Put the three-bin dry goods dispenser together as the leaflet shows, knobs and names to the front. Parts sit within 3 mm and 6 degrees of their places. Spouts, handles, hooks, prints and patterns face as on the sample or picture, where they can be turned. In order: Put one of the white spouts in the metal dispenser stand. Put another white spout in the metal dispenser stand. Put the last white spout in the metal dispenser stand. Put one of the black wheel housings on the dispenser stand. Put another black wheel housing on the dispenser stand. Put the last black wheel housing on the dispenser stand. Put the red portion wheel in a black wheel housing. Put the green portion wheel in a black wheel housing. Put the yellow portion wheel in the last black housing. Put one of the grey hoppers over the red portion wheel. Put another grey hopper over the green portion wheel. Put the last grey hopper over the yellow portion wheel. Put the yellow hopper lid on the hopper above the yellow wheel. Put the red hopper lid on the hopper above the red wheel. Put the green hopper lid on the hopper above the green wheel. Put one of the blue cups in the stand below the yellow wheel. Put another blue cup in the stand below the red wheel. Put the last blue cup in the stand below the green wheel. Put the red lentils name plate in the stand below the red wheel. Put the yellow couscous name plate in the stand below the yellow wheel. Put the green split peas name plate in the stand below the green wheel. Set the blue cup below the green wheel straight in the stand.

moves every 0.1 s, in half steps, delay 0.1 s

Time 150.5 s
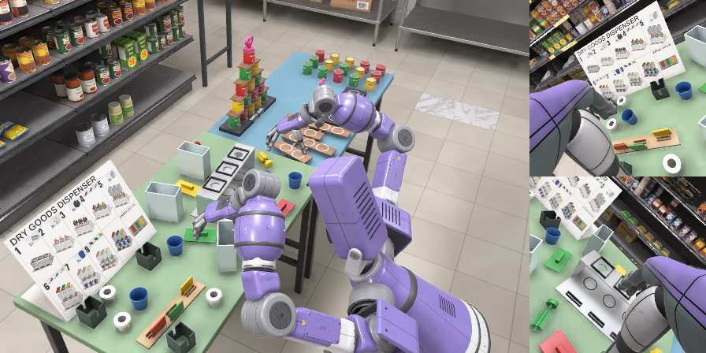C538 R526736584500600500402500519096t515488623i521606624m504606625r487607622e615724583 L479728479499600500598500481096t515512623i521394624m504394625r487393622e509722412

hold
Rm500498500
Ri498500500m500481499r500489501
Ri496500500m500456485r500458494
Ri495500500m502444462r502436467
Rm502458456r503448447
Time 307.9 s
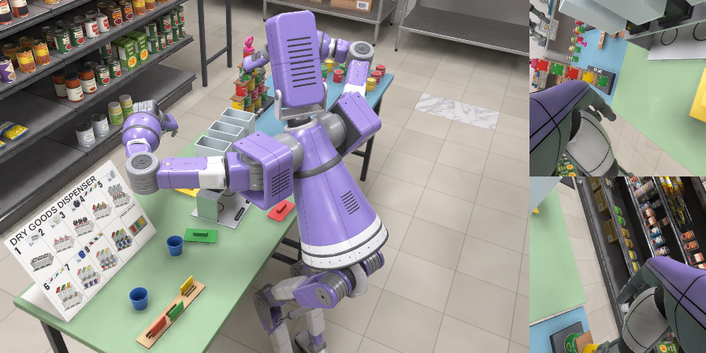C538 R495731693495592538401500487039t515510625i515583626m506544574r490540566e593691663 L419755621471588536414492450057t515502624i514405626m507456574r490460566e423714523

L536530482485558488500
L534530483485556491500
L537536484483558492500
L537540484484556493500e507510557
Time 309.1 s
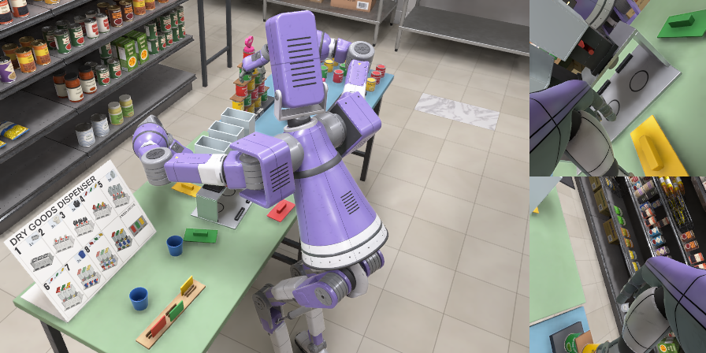C538 R495731693495592538401500487039t515510625i515583626m506544574r490540566e593691663 L436790614513596524410501544057t515502624i514405626m507456574r490460566e429730549

L500516500501502502500
hold
hold
hold
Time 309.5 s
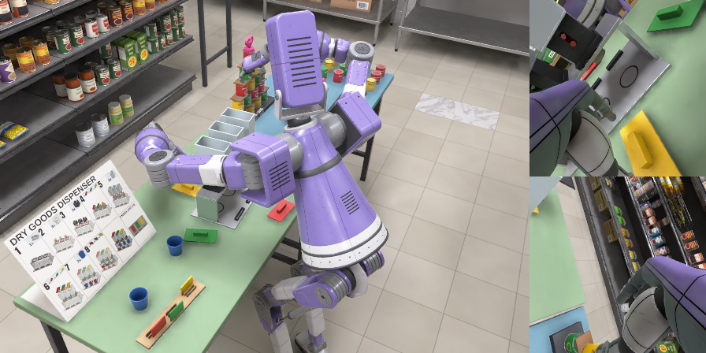C538 R495731693495592538401500487039t515510625i515583626m506544574r490540566e593691663 L436793614512596525411500545057t515502624i514405626m507456574r490460566e429731549

L500508500t500495500i501503500
L500520500
L500530500t500495500i500503500
L500534500t500496500i500503500e506510506
L500532500t500496500i500503500e506508506
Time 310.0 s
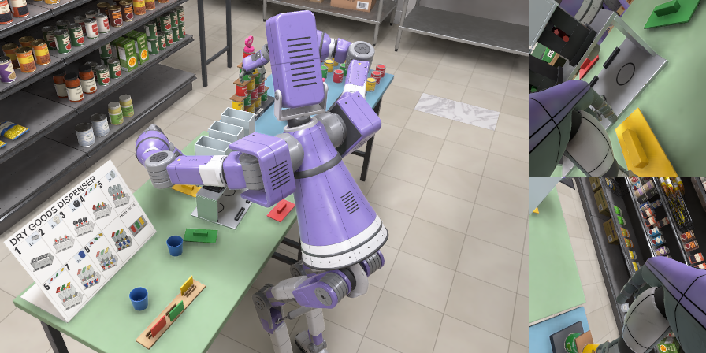C538 R495731693495592538401500487039t515510625i515583626m506544574r490540566e593691663 L436798614512596525411500545050t515497624i515408626m507456574r490460566e430733551

L500522500t500496500i500503500e505506504
Lt500496500i500503500
L500502500t500496500i500503500
Lt500496500i500503500
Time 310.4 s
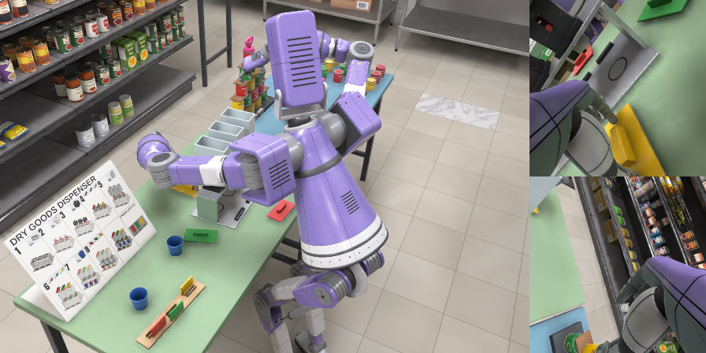C538 R495731693495592538401500487039t515510625i515583626m506544574r490540566e593691663 L436802614512596525411500545042t515491624i515413626m507456574r490460566e431734551

Lt500496500i500503500
Lt500496500i500504500
Lt500496500
Li500504500
Lt500497500i500504500
Lt500497500i500504500
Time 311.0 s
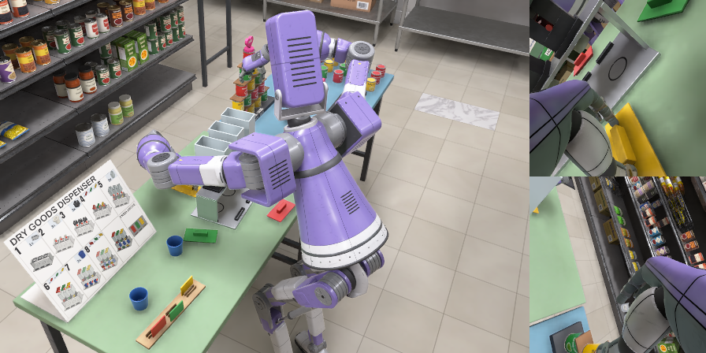C538 R495731693495592538401500487039t515510625i515583626m506544574r490540566e593691663 L436802614512596525411500545035t515487624i515418626m507456574r490460566e431734551

Lt500497500i500505500
Lt500496500i500505500
Lt500501500i500505500
Li500502500
Lt501495499i501506499
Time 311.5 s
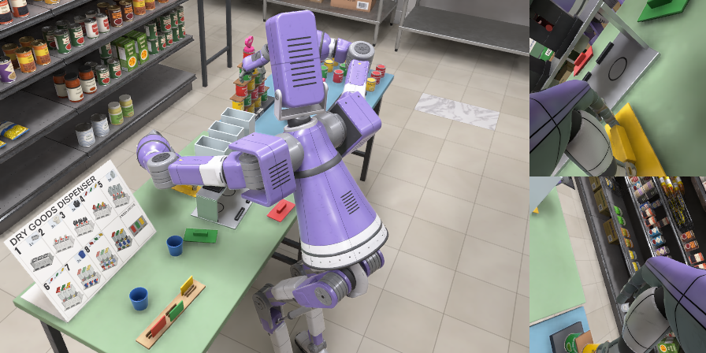C538 R495731693495592538401500487039t515510625i515583626m506544574r490540566e593691663 L436802614512596525411500545031t515485624i515424625m507456574r490460566e431734551

Lt501487498i501510498m500500497r500500497
L498492501500498500500t501484498i501515497
L500480500500494500500m500500497r500500497
L500460500500488500500t501485498i502515497m500500497r500500497
L500444500502480499500m500500497
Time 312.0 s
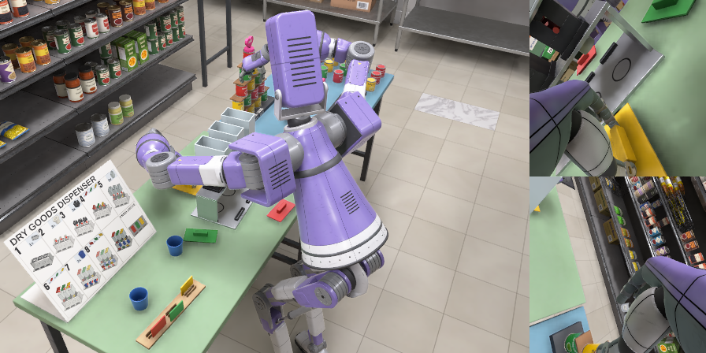C538 R495731693495592538401500487039t515510625i515583626m506544574r490540566e593691663 L436795614510596525408500539029t515484624i515424625m507456570r490460562e430732549

L500424500502468499500m500500497r500500497
L501408502502458499500e477460444
L505402509502452499500m500500497r500499497e480458449
L509398515501450497500e484458456
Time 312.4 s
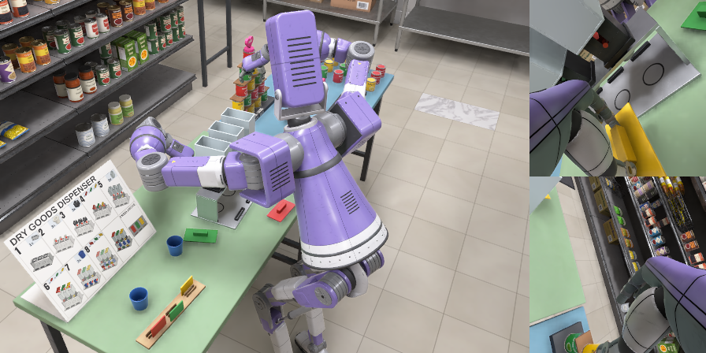C538 R495731693495592538401500487039t515510625i515583626m506544574r490540566e593691663 L436775615502596529400500507029t515484624i515425625m507456567r490459558e425724537

L513402525502450496500e490460464
L515402535503448498500m500500497r500499498e493458474
L517404539502448499500
L518404541502448499500
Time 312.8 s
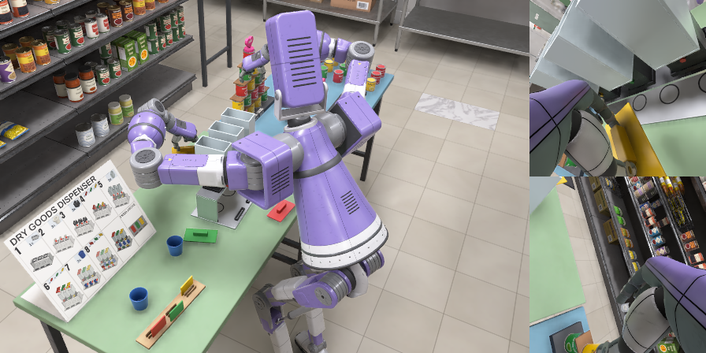C538 R495731693495592538401500487039t515510625i515583626m506544574r490540566e593691663 L439754623491595529405501468029t515484624i515425625m507456563r490458556e423715532

L518406541502448499500m500499499r500499499
L519406542503448501500e503442508
L519406542503450501500
L521408541503450498500
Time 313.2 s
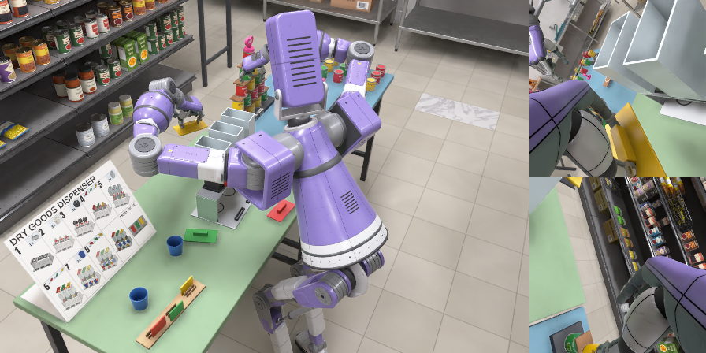C538 R495731693495592538401500487039t515510625i515583626m506544574r490540566e593690663 L442735631481595526421501438029t515484624i515425625m507455563r490457556e424703535

L517422534502456499500
L512438528503466501500
L507460519503476501500
L505474511502486499500
